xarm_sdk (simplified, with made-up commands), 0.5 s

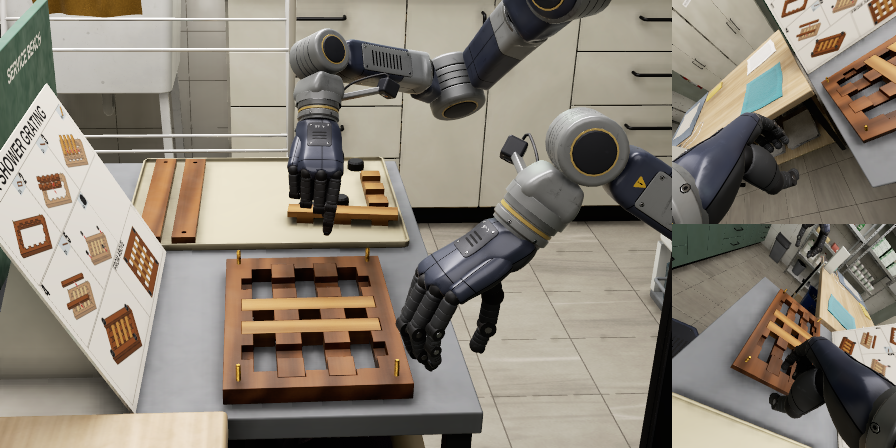R 440 -166 959, 1 0 -100, 20 98 0, 25, tips 15 19 124, 15 74 126, 6 43 74, -10 40 66, -22 39 60. L 417 308 1025, 0 0 -100, -100 0 0, 41, tips 15 -19 124, 21 -75 125, 4 -75 125, -12 -75 122, -27 -78 109. Base. Camera 733 1140 1545, -21 -89 -41, -98 22 2
right.set_servo_cartesian([439.7, -166.3, 959.5, 179.8, 0.5, 168.2])
right.set_gripper_position(224)
right.move_thumb(14.7, 18.5, 124.3)
right.move_index(15.3, 74.4, 125.6)
right.move_middle(6.4, 43.2, 73.9)
right.move_ring(-9.9, 40.3, 65.8)
right.move_little(-21.5, 39.3, 59.5)
left.set_servo_cartesian([417.5, 307.8, 1024.9, 179.8, -0.2, -90.0])
left.set_gripper_position(362)
left.move_thumb(15.3, -18.8, 124.1)
left.move_index(21.0, -74.6, 125.3)
left.move_middle(4.1, -74.6, 125.2)
left.move_ring(-12.4, -75.4, 121.7)
left.move_little(-27.5, -77.6, 108.8)
base.move(0.0, 0.0, 0.0)

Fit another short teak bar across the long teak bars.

right.set_servo_cartesian([390.8, -291.3, 955.7, 180.3, 0.2, 165.5])
right.move_thumb(14.8, 18.9, 125.0)
right.move_index(15.3, 74.3, 125.5)
right.move_middle(6.4, 43.2, 74.1)
right.move_ring(-9.9, 40.3, 65.4)
right.move_little(-21.3, 39.3, 59.6)
left.set_servo_cartesian([417.6, 307.8, 1024.8, 179.9, -0.1, -90.0])
left.set_gripper_position(364)
left.move_thumb(15.4, -18.4, 124.2)
left.move_index(20.9, -75.1, 125.4)
left.move_middle(4.1, -74.6, 125.4)
left.move_ring(-12.5, -75.2, 121.7)
left.move_little(-27.4, -77.4, 108.8)
base.move(-0.1, 0.0, 0.0)
